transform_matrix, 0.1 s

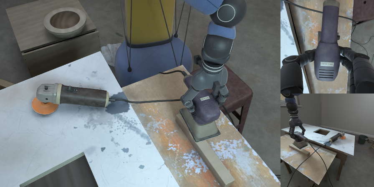R 929 -93 213, -2 1 -100, -11 99 1, 53, tips 0 -39 176, 15 35 178, -15 39 178. Camera 1474 -424 997, -62 14 -77, 22 98 0
matrix: -0.994 -0.108 -0.016 0.929 -0.109 0.994 0.006 -0.093 0.016 0.008 -1.000 0.213; gripper: 0.053; thumb: 0.000 -0.039 0.176; index: 0.015 0.035 0.178; middle: -0.015 0.039 0.178

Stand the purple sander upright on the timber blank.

matrix: -0.980 -0.198 -0.010 0.954 -0.198 0.980 0.004 -0.088 0.009 0.005 -1.000 0.205; gripper: 0.038; thumb: 0.000 -0.006 0.166; index: 0.015 0.012 0.172; middle: -0.015 0.011 0.171
